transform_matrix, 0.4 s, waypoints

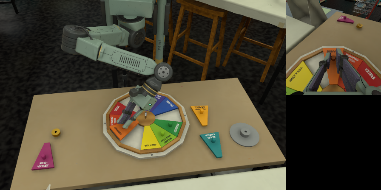R 712 57 71, 52 -52 -68, -71 -71 0, 15. Base. Camera 1287 205 830, -69 -9 -72, -14 99 0
matrix: 0.477 -0.709 0.520 0.712 -0.479 -0.705 -0.522 0.057 0.737 0.000 -0.676 0.071; gripper: 0.015
base: 0.000 0.000 0.000

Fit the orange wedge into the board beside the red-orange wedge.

matrix: 0.460 -0.714 0.528 0.712 -0.470 -0.701 -0.537 0.059 0.753 -0.001 -0.657 0.066; gripper: 0.008
